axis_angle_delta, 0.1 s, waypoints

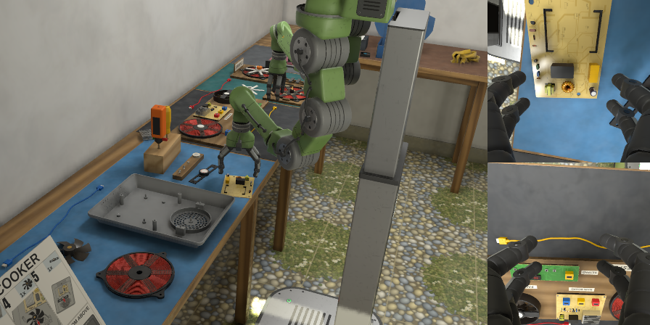R 388 -559 136, 0 0 -100, -7 100 0, 72, tips 18 -44 146, 18 44 147, -18 44 147, -18 -43 147. L 349 -19 45, 0 1 -100, 97 25 0, 100, tips 18 58 146, 18 -58 146, -18 -58 146, -18 58 146. Base. Camera -178 1542 925, 28 -84 -46, -94 -34 6

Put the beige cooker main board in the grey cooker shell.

right position: 0.0 0.0 0.0; gripper: 7.3; thumb: 0.0 0.0 0.0; index: 0.0 0.0 0.0; middle: 0.0 0.0 0.0; ring: 0.0 0.0 0.0
left position: 0.0 0.0 -2.8; rotation: -0.68 -0.51 0.53 0.8; gripper: 10.0; thumb: 0.0 0.0 0.0; index: 0.0 0.1 0.0; middle: 0.0 0.1 0.0; ring: 0.0 -0.1 0.0
base: 0.0 0.0 0.0
